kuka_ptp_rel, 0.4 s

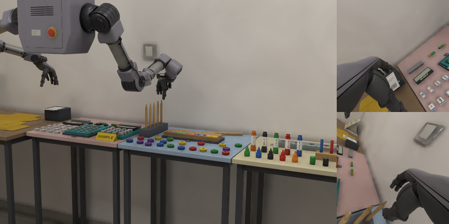R joints 31 2 80 40 -73 -47, 651 -160 202, 19 21 -96, 64 71 28, 55, tips 15 12 124, 24 81 126, 5 82 125, -11 40 67, -27 37 60. L joints -26 77 120 39 -44 45, 440 462 244, 0 0 -100, -100 0 0, 96, tips 15 12 123, 26 -105 124, 5 -106 125, -16 -106 122, -40 -102 103. Torso joints 531. Base. Camera -1507 -1339 526, 87 46 -17, 47 -88 1

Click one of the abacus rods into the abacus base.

R: PTP_REL {A1 0.43, A2 0.25, A3 -0.95, A4 0.90, A5 0.16, A6 -1.00}
R: GRIP(27.5)
R: SET_thumb({thumb_x 0.0, thumb_y 10.7, thumb_z 0.0})
R: SET_index({index_x -1.3, index_y -8.6, index_z 0.0})
R: SET_middle({middle_x 0.0, middle_y -9.8, middle_z 0.1})
L: PTP_REL {A1 0.68, A2 -0.79, A3 0.02, A4 0.31, A5 -0.73, A6 -0.92}
